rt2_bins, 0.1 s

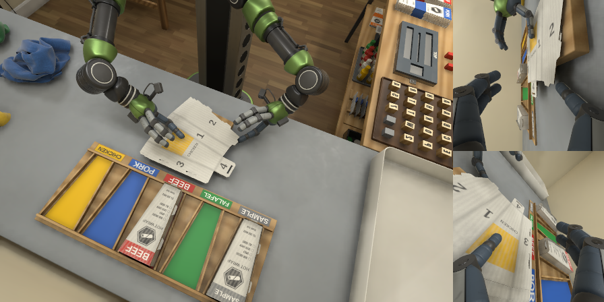R 514 282 83, 4 96 -28, 59 21 78, 89, tips 0 -54 146, 12 53 146, -12 53 147. L 377 418 71, 89 -41 -21, -21 6 -98, 90, tips 0 54 146, 12 -53 147, -12 -53 147. Base. Camera 722 564 676, -40 -21 -89, -59 80 7

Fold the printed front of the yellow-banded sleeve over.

0 128 128 128 128 128 128 74 128 128 128 128 128 128 128 128 128 128 128 133 122 128 132 73 128 128 128 128 128 128 128 128 128 128 128 128
